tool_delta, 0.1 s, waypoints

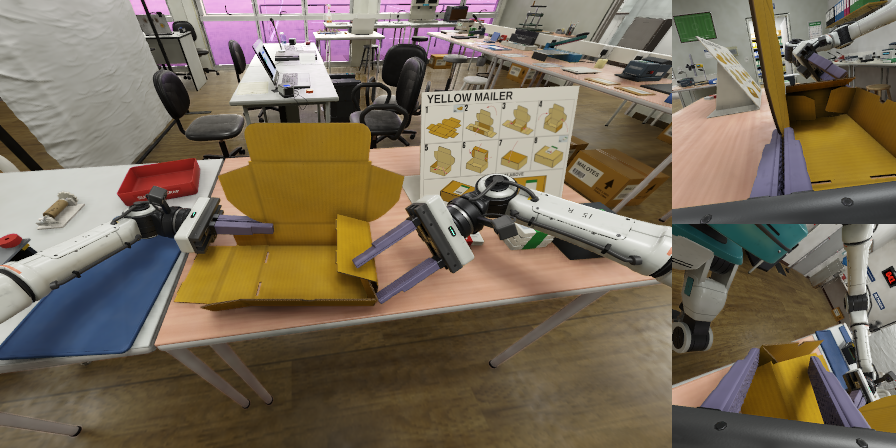R 62 356 234, -83 37 -41, -54 -70 47, 64. L -149 376 381, 100 9 3, 3 -1 -100, 3. Base. Head 0 44. Camera 1241, 0 70 72, 100 0 0

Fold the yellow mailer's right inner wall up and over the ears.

R487495507511489508490 L499502507501501499497 B500500500 E503500
